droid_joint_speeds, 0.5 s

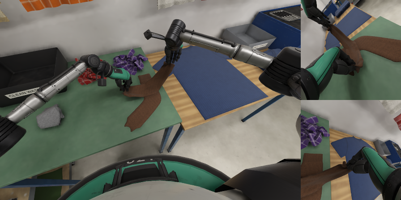R joints 71 40 -77 90 39 -78 75, 588 -185 1020, 0 0 -100, 93 -38 0, 0, tips 13 42 125, 21 48 125, 4 53 127, -12 47 122, -28 49 110. L joints 50 31 -58 81 79 -62 -42, 503 55 934, 0 0 -100, -25 97 0, 0, tips 16 -37 126, 23 -51 126, 4 -50 126, -13 -47 121, -28 -49 109. Torso joints 377. Base. Head -9 54. Camera 80 -11 1424, 56 -9 -82, -15 -99 0

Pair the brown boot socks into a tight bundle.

[0.00, -0.02, 0.00, -0.07, 0.06, 0.19, -0.26, 1.00, 0.000, 0.000, 0.000, 0.000, 0.000, 0.000, 0.000, 0.000, 0.000, 0.000, 0.000, 0.000, 0.000, 0.000, 0.000, -0.03, 0.22, 0.02, 0.65, -0.29, -0.05, 0.76, 1.00, 0.000, 0.000, 0.000, 0.000, 0.000, 0.000, 0.000, 0.000, 0.000, 0.000, 0.000, 0.000, 0.000, 0.000, 0.000, 0.000, 0.000, 0.000, 0.000, 0.00, 0.00]
